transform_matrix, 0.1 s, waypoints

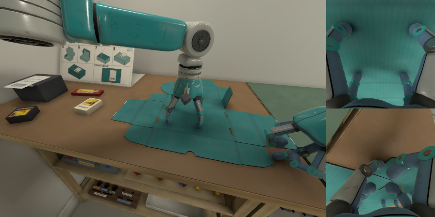R 388 -194 13, 1 36 -93, 1 93 36, 7, tips 0 -1 123, 19 0 91, 0 20 91, -19 0 91. L 493 23 14, 0 0 -100, -70 71 0, 109, tips 0 61 123, 62 0 123, 0 -61 123, -62 0 123. Base. Head 13 34. Camera 160 20 258, 81 18 -56, 22 -98 0
right matrix: -1.000 0.007 0.009 0.388 0.010 0.934 0.358 -0.194 -0.006 0.358 -0.934 0.013; gripper: 0.007; thumb: 0.000 -0.001 0.123; index: 0.019 0.000 0.091; middle: 0.000 0.020 0.091; ring: -0.019 0.000 0.091
left matrix: -0.714 -0.700 0.003 0.493 -0.700 0.714 -0.001 0.023 -0.002 -0.003 -1.000 0.014; gripper: 0.109; thumb: 0.000 0.061 0.123; index: 0.062 0.000 0.123; middle: 0.000 -0.061 0.123; ring: -0.062 0.000 0.123
base: 0.000 0.000 0.000
head: 0.220 0.599

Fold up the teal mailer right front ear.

right matrix: -1.000 0.007 0.010 0.390 0.010 0.929 0.369 -0.185 -0.006 0.369 -0.929 0.011; thumb: 0.000 0.001 0.124; index: 0.019 0.000 0.092; middle: 0.000 0.019 0.092; ring: -0.019 0.000 0.092
left matrix: -0.716 -0.698 0.000 0.491 -0.698 0.716 0.002 0.024 -0.001 0.001 -1.000 -0.001; index: 0.066 0.000 0.123; middle: 0.000 -0.062 0.123; ring: -0.062 0.000 0.124
head: 0.224 0.595
